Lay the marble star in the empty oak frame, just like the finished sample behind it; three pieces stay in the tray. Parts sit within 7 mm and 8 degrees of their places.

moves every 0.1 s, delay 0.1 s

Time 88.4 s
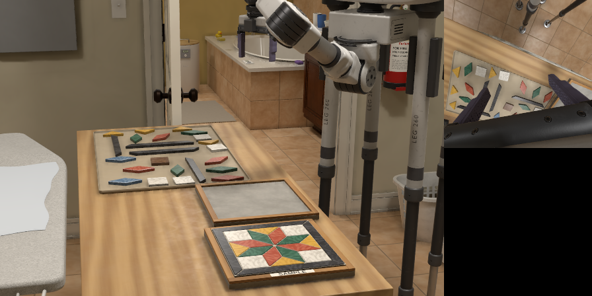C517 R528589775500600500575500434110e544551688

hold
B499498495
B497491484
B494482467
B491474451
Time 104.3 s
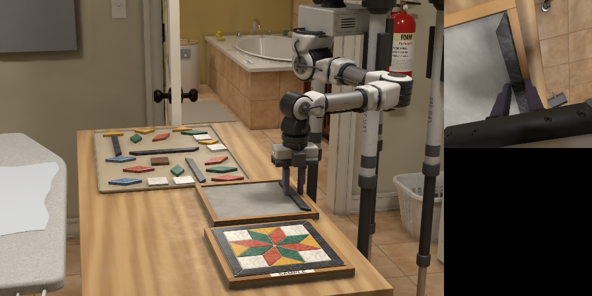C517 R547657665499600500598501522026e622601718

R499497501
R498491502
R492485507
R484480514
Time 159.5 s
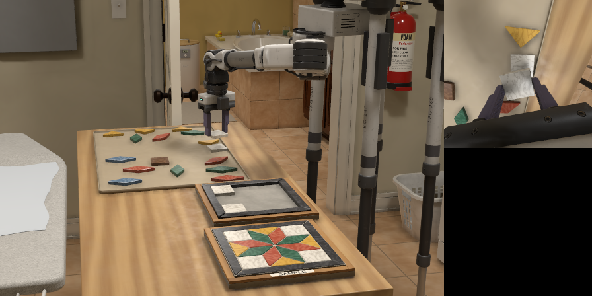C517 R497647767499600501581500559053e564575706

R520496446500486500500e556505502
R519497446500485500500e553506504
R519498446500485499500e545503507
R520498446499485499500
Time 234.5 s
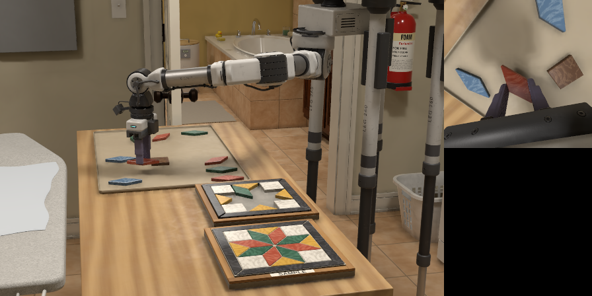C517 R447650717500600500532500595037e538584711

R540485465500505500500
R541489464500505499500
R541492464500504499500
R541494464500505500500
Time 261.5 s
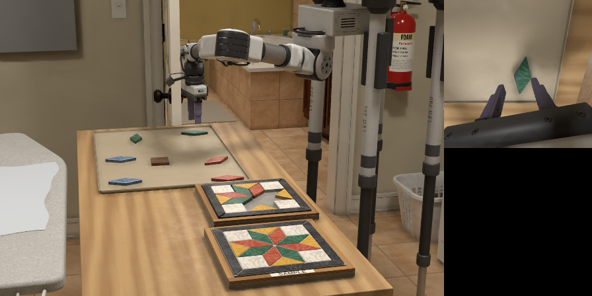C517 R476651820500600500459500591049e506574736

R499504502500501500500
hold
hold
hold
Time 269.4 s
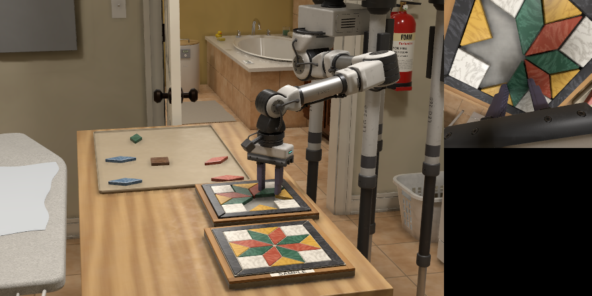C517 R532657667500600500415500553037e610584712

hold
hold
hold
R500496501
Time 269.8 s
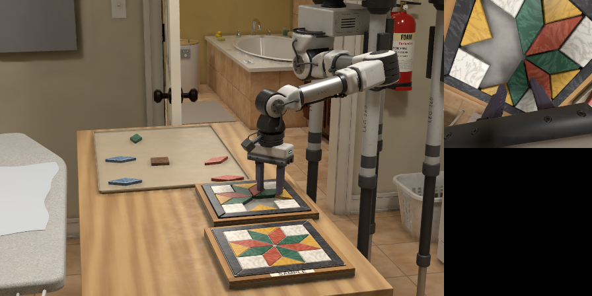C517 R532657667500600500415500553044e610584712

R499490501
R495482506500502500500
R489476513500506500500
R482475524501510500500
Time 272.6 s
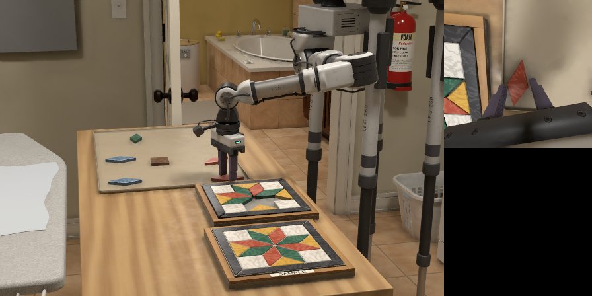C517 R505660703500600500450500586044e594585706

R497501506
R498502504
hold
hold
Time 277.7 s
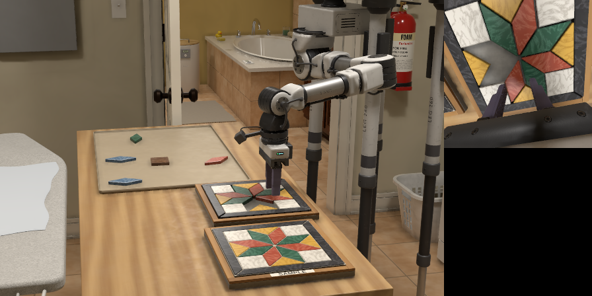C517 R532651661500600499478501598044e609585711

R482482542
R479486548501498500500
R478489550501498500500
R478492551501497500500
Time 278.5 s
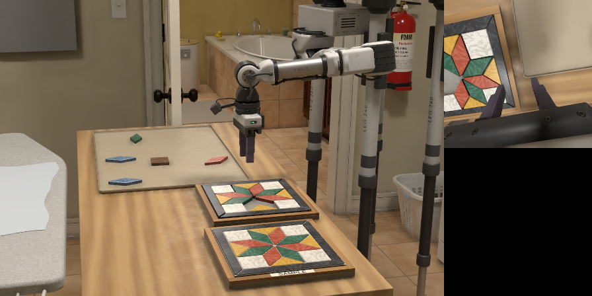C517 R516643700500600499472501596049e606577711

R477500551
R478502551501498500500e477498493
R478504551500498500500e473500492
R478506551500498500500
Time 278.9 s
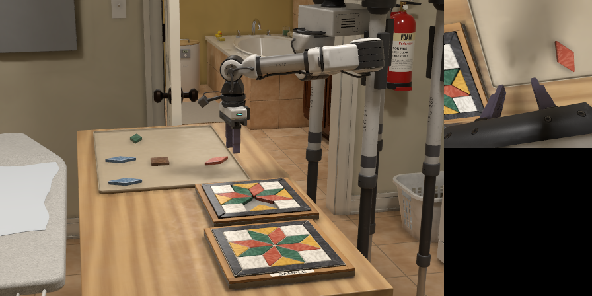C517 R507644721500600500469500595049e596575708

R478508551501498500500
R480512547501498500500
R483515539500498501500
R488515528500498501500
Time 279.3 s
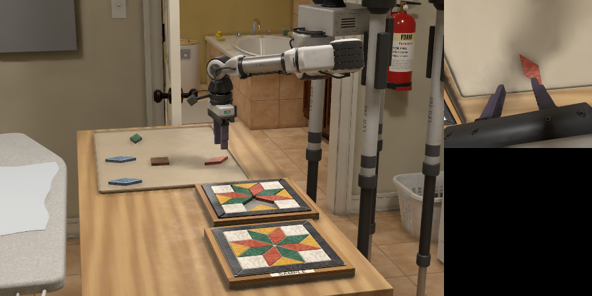C517 R499648738500600500467500594049e585575706

R494513515
R497508506
hold
hold
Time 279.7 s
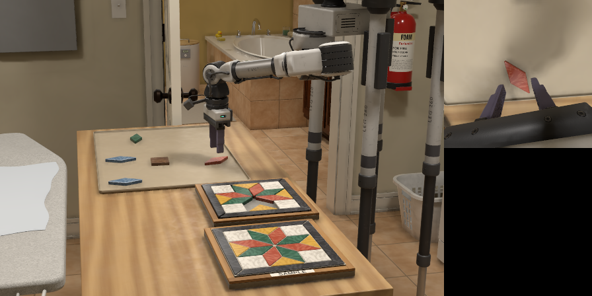C517 R497652744500600500465500594049e578577705

R500500499
hold
R500501500
R500506500
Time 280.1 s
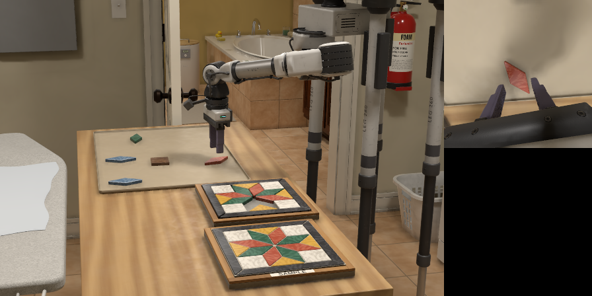C517 R497652744500600500465500594049e578577705

R500511500
R500515499
R500516499500499499500
R500514500
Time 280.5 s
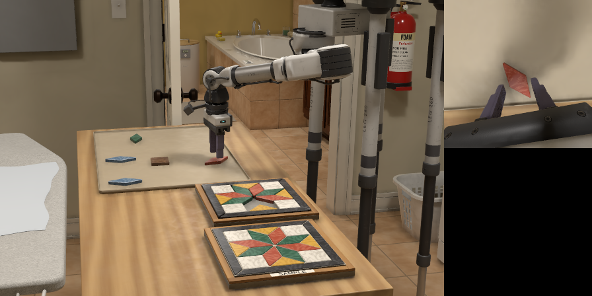C517 R497658743500600500465500594049e577580704

R500510500
R500505500
hold
hold
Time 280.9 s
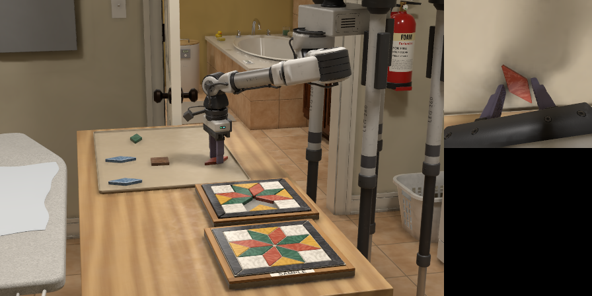C517 R497660743501600500464500593049e576581704

R500500500500500500482
hold
hold
hold
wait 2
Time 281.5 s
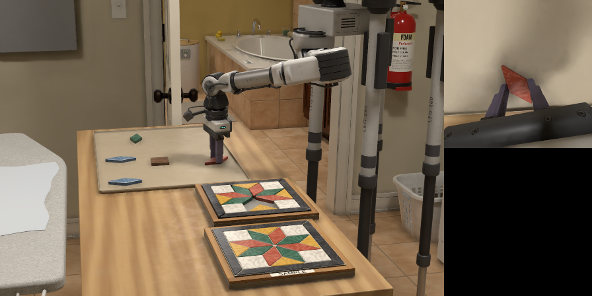C517 R497660743501600500464500593037e576581704

hold
R500500500500500500493
R500500500500500500504
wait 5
R500493498
R501486495
R504478484500497500500
R507476473500494500500
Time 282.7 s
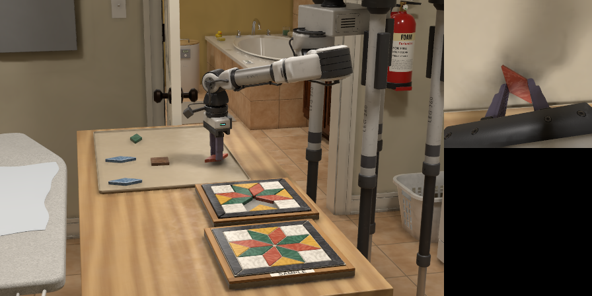C517 R497656741500600500463500593037e578578705

R510477459500491500500
R511481450500490500500
R513485445500489500500
R513489444500489500500e525502504
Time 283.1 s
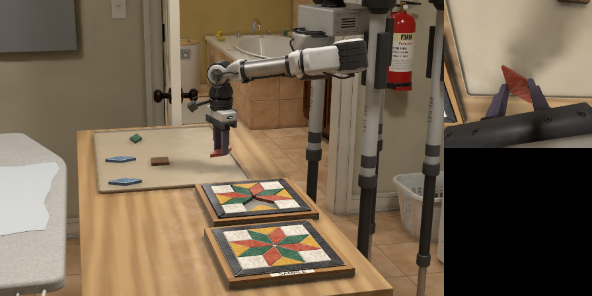C517 R502647722500600501451500587037e590575707

R513492443500489500500
R514495443500489500500
R514497443499489500500
R514498443499490500500
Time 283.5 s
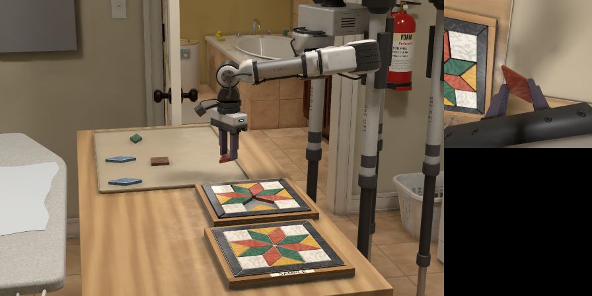C517 R506645702500600501440499580037e596576708

R513500443500490500500
R514502443500489500500
R514503443499489499500
R513504443499489499500
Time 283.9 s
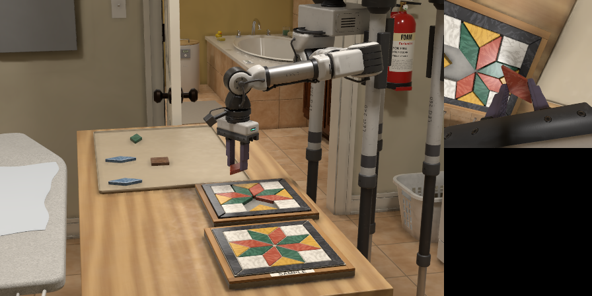C517 R513645676500600501427499569037e597578708

R512507443499490500500
R513510445499490500500
R511513451499491500500
R509514461500492500500
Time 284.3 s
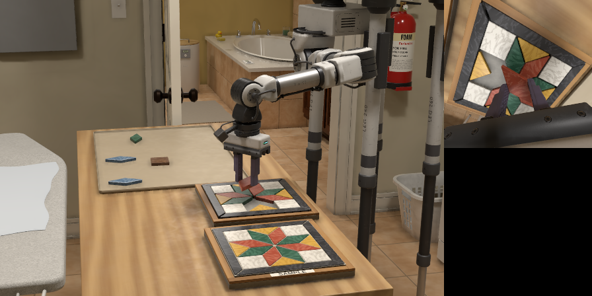C517 R517648656500600501419499559037e594581706

R505514476500494500500
R502511488
R500506496499499500500
hold
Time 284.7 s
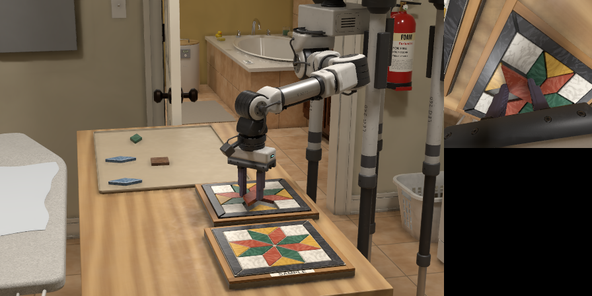C517 R519653647500600501415499553037e589586705

hold
hold
R500502501499500500500
R499504501
R499506501
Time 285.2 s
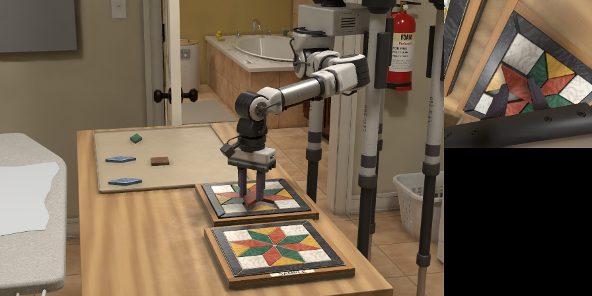C517 R519654647500600500415500553037e589586705

R499507500
R500506500
R500503500
R500501500
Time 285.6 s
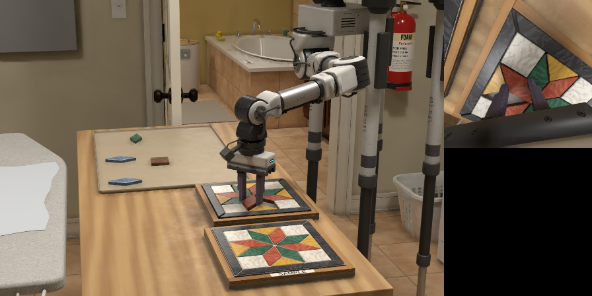C517 R519656647500600500415500553037e589587705

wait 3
R500500500500500500510
R500500500500499500507
hold
hold
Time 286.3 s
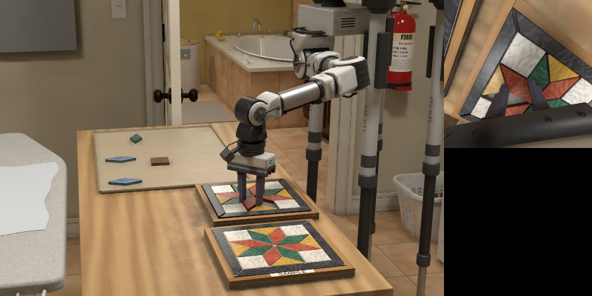C517 R519656647500600500415500552042e589587705

hold
hold
R499497502
R498491505
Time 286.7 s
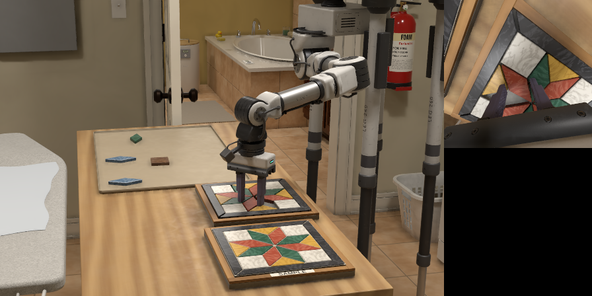C517 R519656647500600500415500552044e589587705

R493486512
R487484522
R480485534500499500505
R475486542500498500500
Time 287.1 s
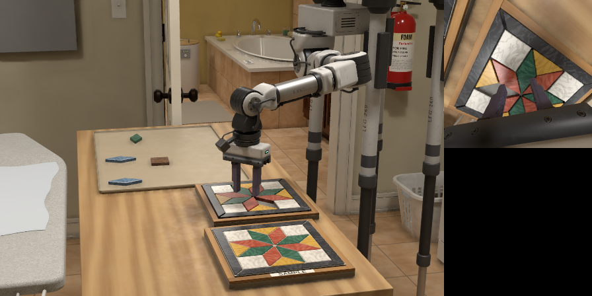C517 R514650656500600500415500552044e590583705

R472488547500498500500
R471491549500498500500
R471492549501498500500
R471494549501497500500e487495499
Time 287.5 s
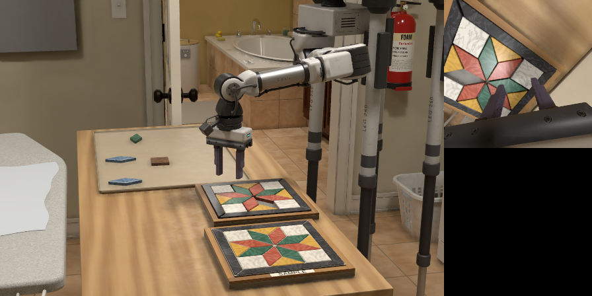C517 R503646675500600500413500549049e588578706

R471494549
R470495550500498500500
R470496549500498500500
R471497549501498500500
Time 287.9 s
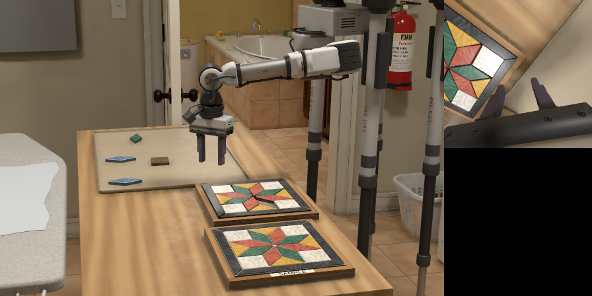C517 R491644695500600499411501546049e581575706

R471497549501498500500
R471498549500498500500
R471499550500498500500
R471499549500498500500
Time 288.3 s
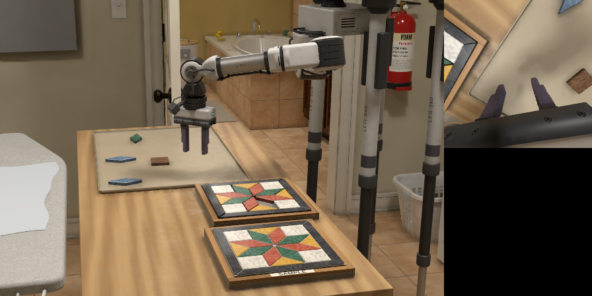C517 R479643715501600500410501544049e569573706

R471499549501498501500
R471499549501498501500
R471500549500498500500
R470500549500497500500
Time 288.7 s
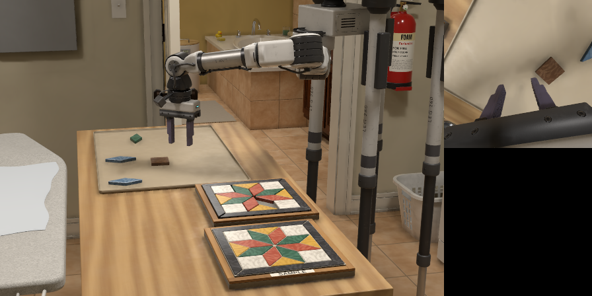C517 R468643735500600500409500541049e554572708

R471501550
R471501550501498500500e458505514
R471502549500498500500
R471502549500498500500
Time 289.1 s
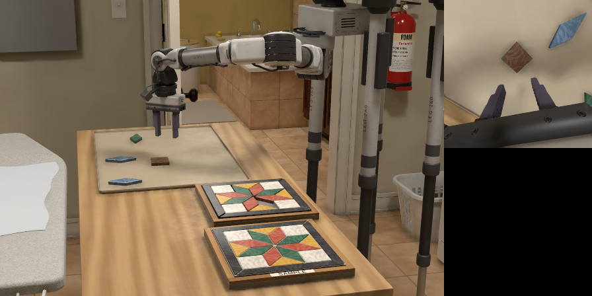C517 R456644755501600500407500538049e536572714

R471503549500498500500
R471503549500498501500
R471504549500498501500
R471505549500498500500
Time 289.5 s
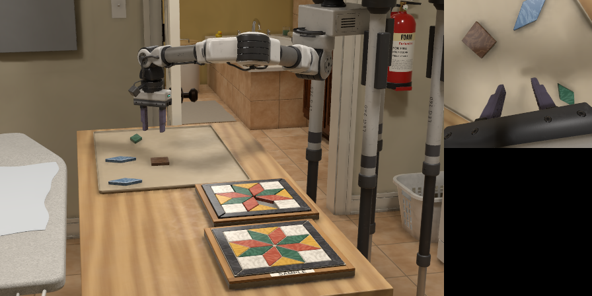C517 R445645773500600500407500536049e523573722

R471506549500498500500
R471508549500497501500
R473509545
R477511539500498500500
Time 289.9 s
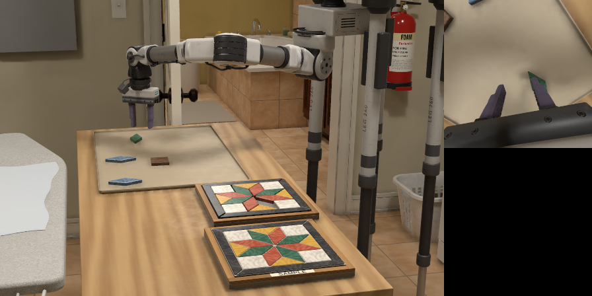C517 R432648795500600500405500532049e503577739

R483511528
R491511517
R496508507
hold
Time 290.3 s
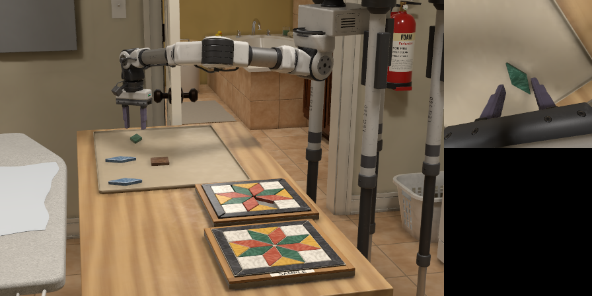C517 R428652803501600500405501531049e497580747

hold
hold
R500505500501500501500
R500511501
R501515501
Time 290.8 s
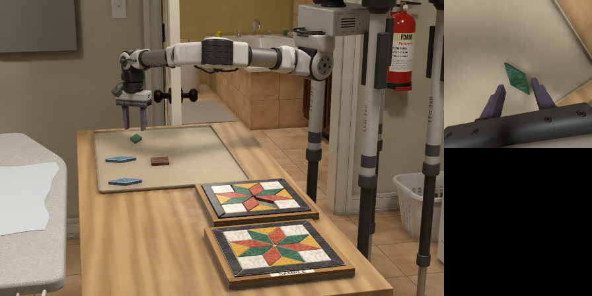C517 R428653803500600500405500531049e497580746

R501515501
R501513500
R500510500
R500505500
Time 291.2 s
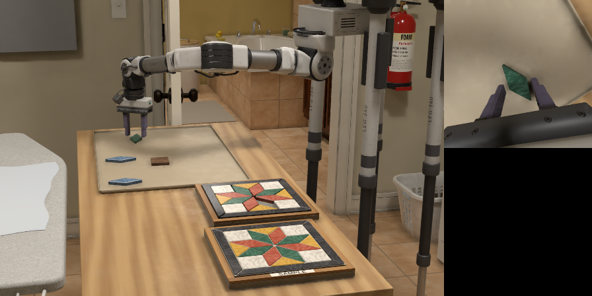C517 R428659803500600501405500531049e497584746

R500502500
R500500500
R500500500500500500482
hold
hold
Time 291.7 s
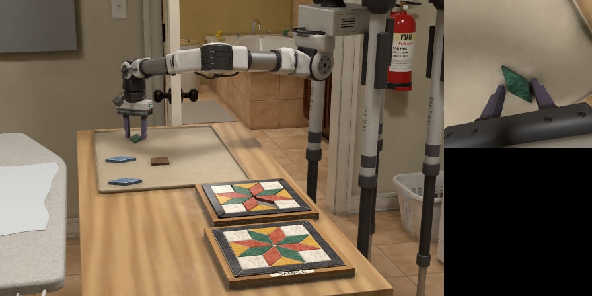C517 R428660804500600501405500531049e497584746

hold
hold
hold
hold
R500500500500500500493
R500500500500500500504
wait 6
R501494497
R504487493500499500500
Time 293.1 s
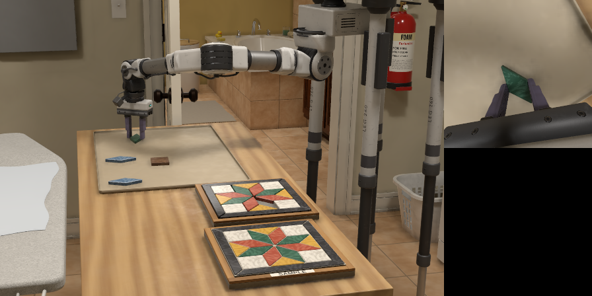C517 R428660804500600501405500531037e497583746

R511481483500498500500
R518480474500497500500
R524482462500496500500
R529484456500496500500
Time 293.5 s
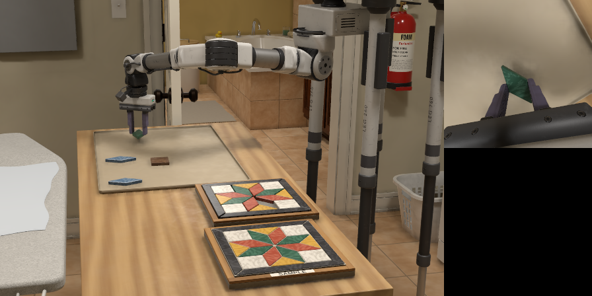C517 R433653796499600501404499528037e505578737

R532487452500495500500
R532490452500495499500e542491464
R532492452500495499500e542495467
R532494451500495499500e544495470
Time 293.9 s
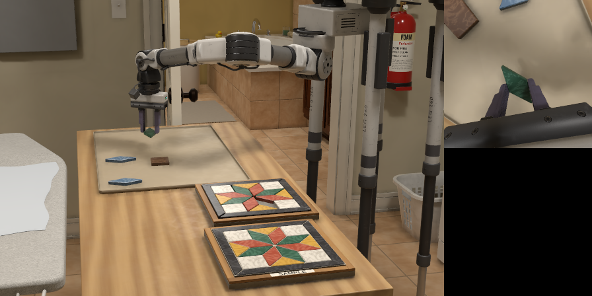C517 R446648776499600501402499522037e522574722

R532494451500495500500
R532495451500495500500
R532495451500495500500
R532497451500496499500
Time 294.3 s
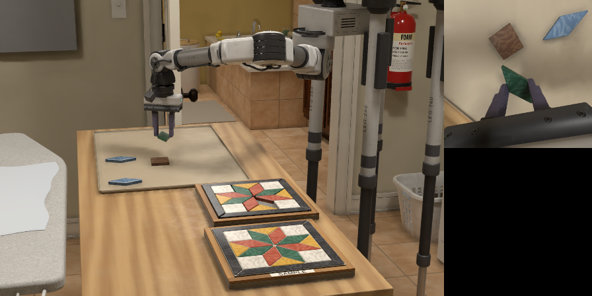C517 R457646759499600501401499516037e536571715

R532497451500496499500
R532498451500495499500
R533498451500495500500
R533499451500495500500
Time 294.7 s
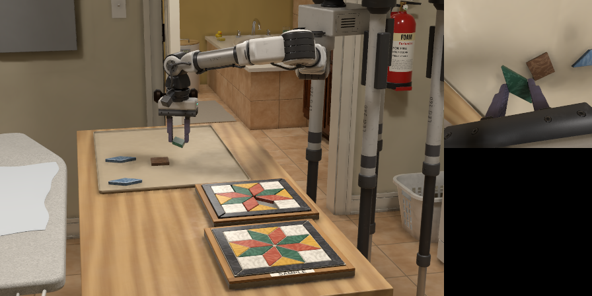C517 R470645739499600501400499509037e555570709

R532499451500495500500
R532500451500495500500
R532500451500495500500e539506498
R532500450499495499500
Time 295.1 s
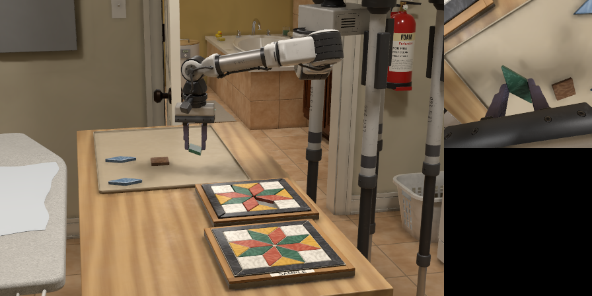C517 R485644717499600501400499502037e577570707

R532501451499495499500
R532502451500495500500
R533502451500495500500
R533503451500495500500
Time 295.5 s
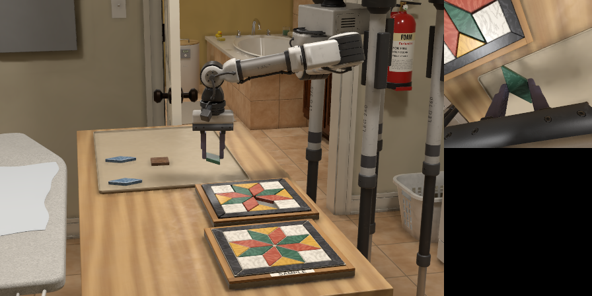C517 R498645697499600501400499495037e589572707

R532503451499495500500
R532504451500495500500
R532504451500496500500
R532506451500496500500
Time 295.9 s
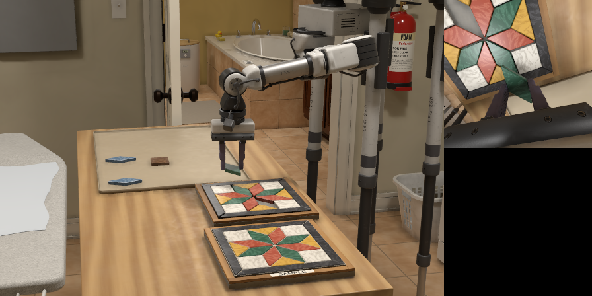C517 R509646679499600501401499488037e595574708

R532507451499495499500
R531508453499495499500
R528510458499496500500
R523511465500496500500
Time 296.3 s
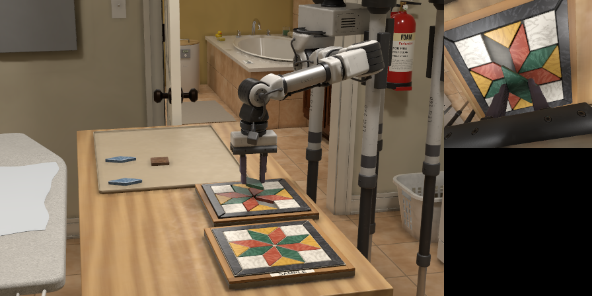C517 R524649657499600501402499481037e598579708

R515510477
R507509489
R502505496499500500500
hold
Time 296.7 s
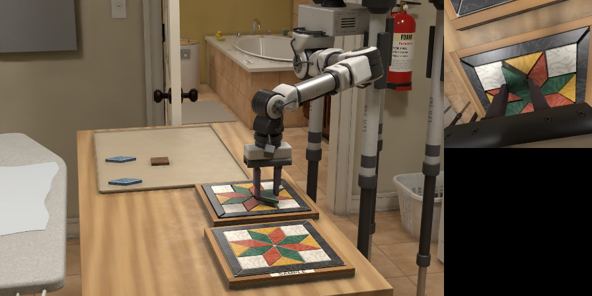C517 R529653649499600501402499479037e598582707

hold
hold
R499501500
R499503500500499500500
R499506500
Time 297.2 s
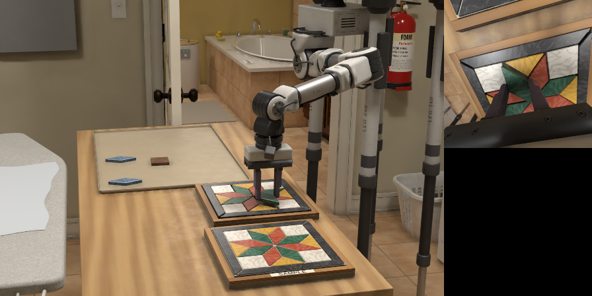C517 R529654649499600501402499478037e598582707

R500507500
R500506501
R500504501
R500502500
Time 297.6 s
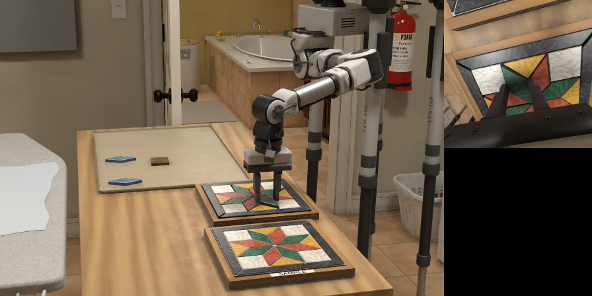C517 R529656649499600501403499478037e598583707

hold
R500500500
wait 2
R500500500500500500510
R500500500500500500507
hold
